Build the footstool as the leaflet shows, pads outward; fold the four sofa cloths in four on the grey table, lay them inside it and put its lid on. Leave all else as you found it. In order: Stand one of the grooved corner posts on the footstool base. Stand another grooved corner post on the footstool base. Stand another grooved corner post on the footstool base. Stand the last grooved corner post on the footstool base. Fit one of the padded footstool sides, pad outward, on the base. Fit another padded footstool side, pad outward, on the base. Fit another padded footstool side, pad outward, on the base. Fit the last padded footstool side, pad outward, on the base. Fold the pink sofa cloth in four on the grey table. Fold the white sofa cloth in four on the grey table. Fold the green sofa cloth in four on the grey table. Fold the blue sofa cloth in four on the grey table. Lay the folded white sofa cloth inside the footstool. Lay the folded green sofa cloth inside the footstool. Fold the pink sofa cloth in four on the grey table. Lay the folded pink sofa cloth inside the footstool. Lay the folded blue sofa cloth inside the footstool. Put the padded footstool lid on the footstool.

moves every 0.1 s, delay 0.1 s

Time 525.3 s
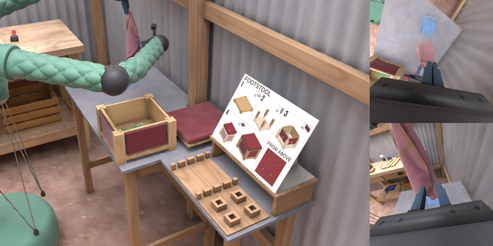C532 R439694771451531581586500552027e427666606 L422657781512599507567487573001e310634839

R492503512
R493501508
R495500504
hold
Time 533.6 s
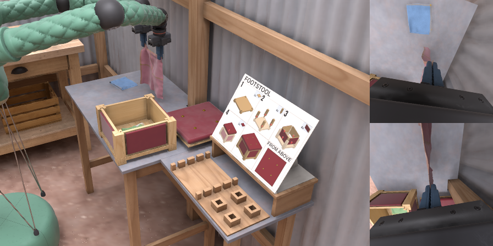C532 R467706742500600500579500562002e423611628 L442706786500600499586500551001e323657830

R495513498501498498500 L496514500502500498500
R487512494501497498500 L489513495502500496500
R482509491501497498500 L484510492502500496500
R480507489501498497500 L481508491502500496500
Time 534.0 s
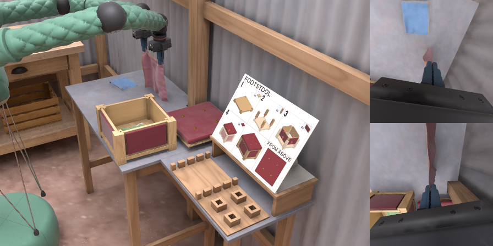C532 R465712741502600501576498565002e423612625 L441713786504600502586495551001e319660833

R480507489501498497500 L480507490502500496500
R480506489501497498500 L479506490502500496500
R480507490501497498500 L480507490502500496500
R480509490501497498500 L481508489502500496500
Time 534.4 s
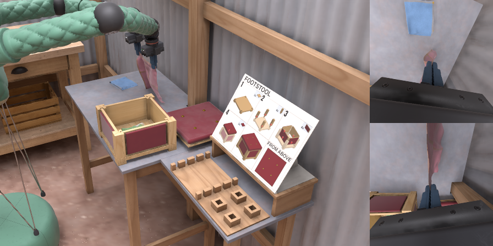C532 R457715736506600503574493567002e423611619 L432716782510599506585488551001e313662837

R481511491501498498500e504514496 L482510491502500496500
R482513490501498498500e506522493 L482512491502500496500
R483514491501498498500e505520494 L482513491502500496500
R483513491501498498500 L482514491502500497500
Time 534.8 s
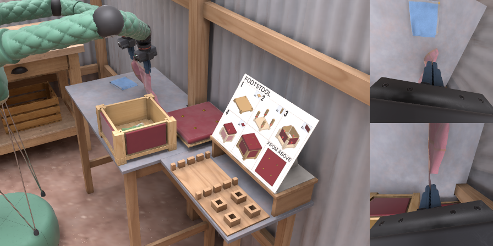C532 R449721732509599505571490569002e424615614 L425721777516598509584482551001e308665840

R482513491501498498500 L482513491502501496500
R481513491501497497500 L482513490502501496500
R482514491501497497500 L482514491502500496500
R483514491501498498500e504518497 L483514491502500497500
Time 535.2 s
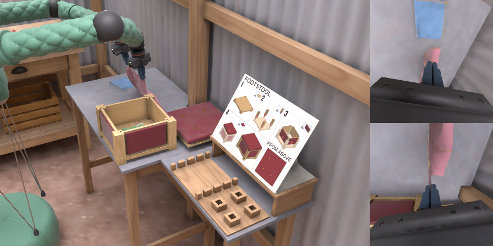C532 R442727728513599507568486572002e424617610 L418727773521597512583476550001e304669843

R484515491501498498500e505526493 L483514491502500497500
R484516491501498498500e505525495 L484515491502500496500
R484516492501498498500 L484516491502500496500
R484515492500498498500 L483516492501500497500
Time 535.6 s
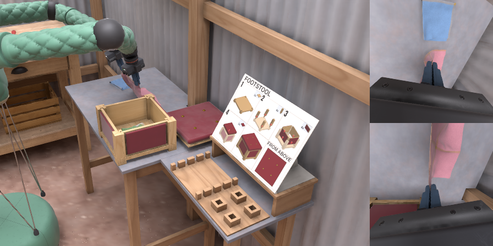C532 R436734724515599508566484573002e425624606 L411734770527595515582470549001e301672844

R483516492500498498500e503520500 L483515492501500497500
R484515493501498498500e504530493 L484514492502500496500
R484516492501498498500 L484516492502500496500
R486514492501498498500 L485514492502500497500
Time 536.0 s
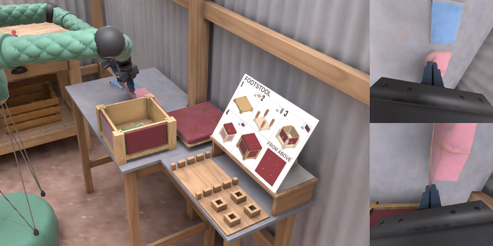C532 R429741721517598510564481575002e426632602 L405741766531593517580464548001e297677845

R490510495 L489509495
hold
L499499500
hold
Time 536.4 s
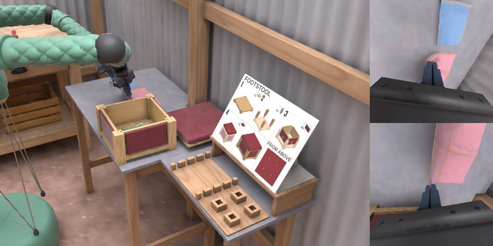C532 R426745719519598510562480576002e426633601 L401745764533593518579462548001e297678845

L499499500500500499500
hold
hold
hold
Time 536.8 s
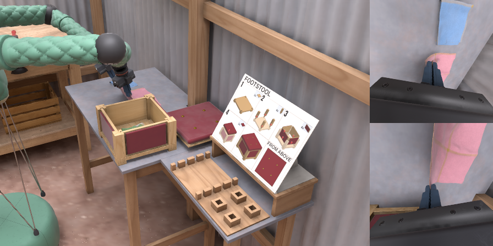C532 R426745719519598510562480576002e426633601 L402745764533592518579462548001e296679845

R492506497500499499500 L493505497501500499500
R486513493500499498500e502519498 L486512494502500497500
R484516491501499498500e501530493 L483516492502500497500
R485515492501499498500e501525494 L484516491501500497500
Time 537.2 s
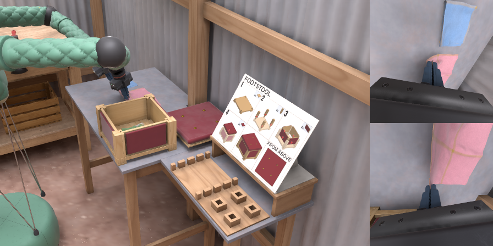C532 R422750717520597511561479576002e426639599 L397749762536591520578459547001e295682845

R484517492500498498500e501522500 L484517490501500498500
R484516492e501523498 L484516492501500498500e498510498
R483517492500499499500e499530493 L484518492501500498500e500504499
R484515492501499499500 L485515492501500497500e497512497
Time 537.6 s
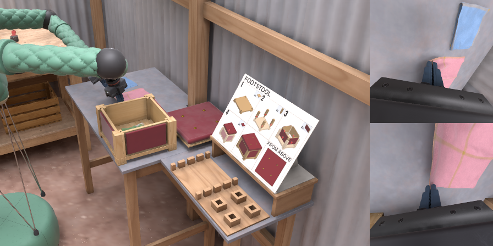C532 R416757714522597512559477578002e426649596 L391757759539590521577456547001e293685845

R487515493501499498500 L487514493501500498500
R489513495 L489513495501500499500
R492509497 L492509497501500499500
R496506498 L495507498
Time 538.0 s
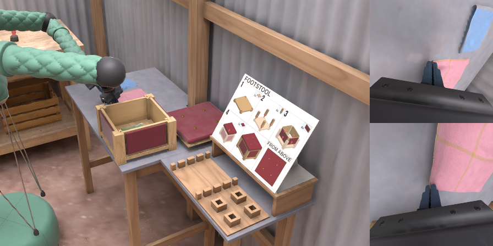C532 R411763711523596513558476578002e426654595 L387763756541589523576454546001e292691844

R498503499 L498503499
R498500500
hold
hold
R499498500500499500516 L498498500500500500516
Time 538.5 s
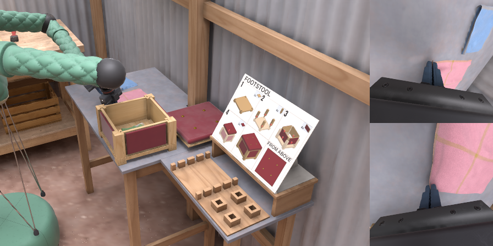C532 R411764711523596513558476578002e426655595 L386764756541588523576453546001e292691844

hold
hold
hold
hold
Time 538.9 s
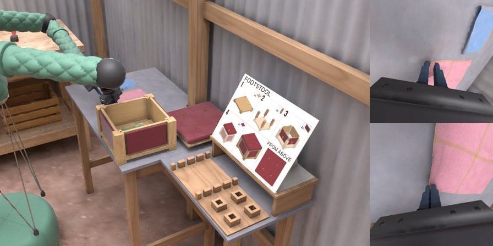C532 R411764711523596513557476578004e426655595 L386764756541589523576454546017e292691844

hold
R499499500500500500512 L499499500500500500512
R498497500 L499498500
R498496500500500500504 L498496499500500500504
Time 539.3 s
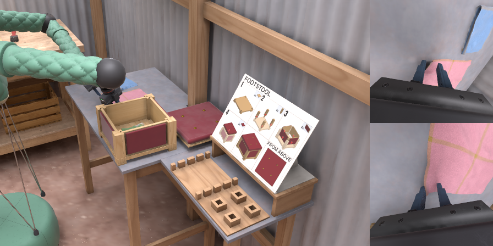C532 R411764711523596513557476578030e426655594 L386764756541589523576454546029e292691844

R497493499 L496493498
R495491498499500501500 L494491498
R494486498498501503500 L492486497498500502500
R494482499498501504500e501490502 L491481496497500505500
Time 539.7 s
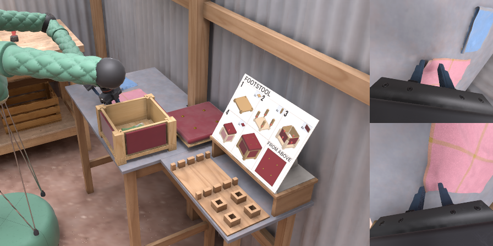C532 R410762710522597512558477578034e426653594 L385761755540589522576454546033e291690844

R496478500498502505500e501487504 L495478497496500507500
R500477503497504506503e501488505 L500479499495500508503e503493501
R509483508497506506500e502493510 L512484504495500509500e510488499
R517489513498507505500e503497514 L522491509495501509500
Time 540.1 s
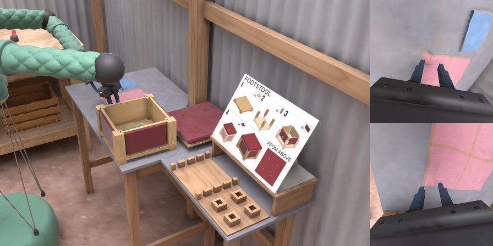C532 R410753711514599508563485576037e426648594 L384753754531594516580465549033e293685845

R522493515498507505500e503498517 L528492511495500509500
R523494515498508505500 L527494511495500509500
R522495515498508505500 L526496510495500509500
R520496515499508504500 L526496510495500508500
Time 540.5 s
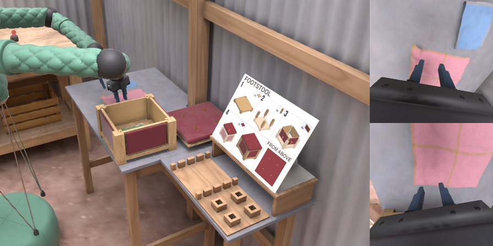C532 R420751717507600504572492569037e427647600 L396751759517598509584481550036e300682843

R519505514499508503500 L524504510496501508500
R519510514499509503500e504511524 L524510510496501507500
R516512514499508503500 L521512508496501506500
R513510511499507502500 L517510507497501505500
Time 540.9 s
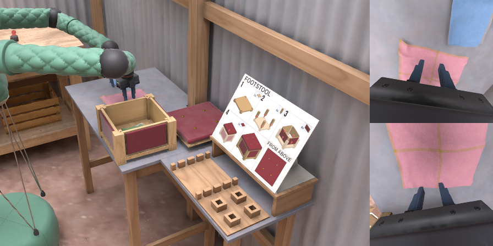C532 R428754724502600501580498559037e428650607 L407754763506600502586494550036e306682838

R509508508499506501500 L512507505498501504500
R505503505 L507503504499500502500
R502500502500501500500 L503501502
hold
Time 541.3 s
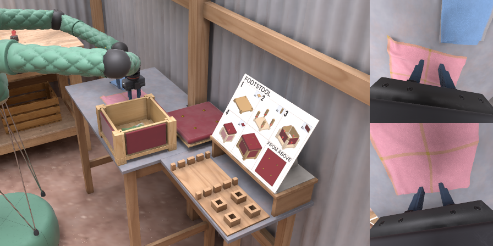C532 R432757727500600500584500554037e428652610 L412757765500600500587500550036e309683836

hold
hold
hold
hold
hold
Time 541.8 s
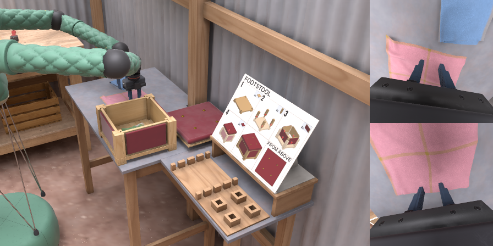C532 R432757727500600500584500554037e428652610 L412757765500600500587500550036e309684836

L499499500
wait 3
R498507500500502500500 L497507498
R498516499500504499500 L496516497500499500500
R498521498500504499500 L495520496
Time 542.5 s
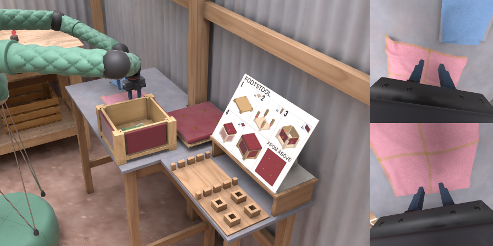C532 R432761727500600500586500551037e428654611 L412761764500600500586500550036e309686835

R498519498500504500500 L496517496500499500500
R498512498 L496511497
hold
L498499501
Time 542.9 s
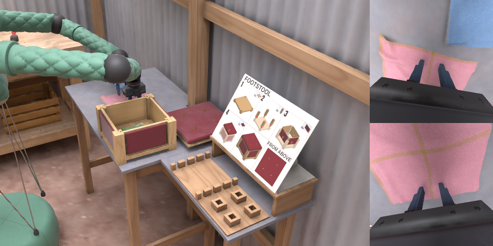C532 R432767726500600500588500548037e428657611 L411766763500600500586500551036e308688835

hold
hold
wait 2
R499499501
hold
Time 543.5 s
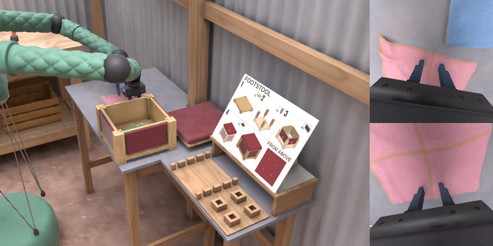C532 R432767726500600500588500548037e428657611 L411766763500600500586500551036e308688835

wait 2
R499499500 L499499500
R499500500 L499500500
R499501500 L499501500
R499502500 L499502500
R499502500 L498502500
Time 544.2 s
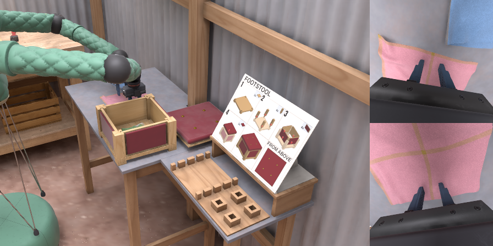C532 R432767726500600500588500548037e428658611 L411767763500600500586500551036e308689834

R498501500 L498501500
R498501500500500500497 L499501500
L499501500500500500497
R499501500500500500496 L499502500500500500492
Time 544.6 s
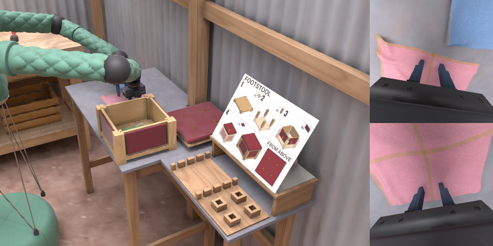C532 R432768726500600500588500548034e428658611 L411768763500600500586500551036e308689834

hold
R499502500
hold
R499501500499500500493 L499502500500500500494
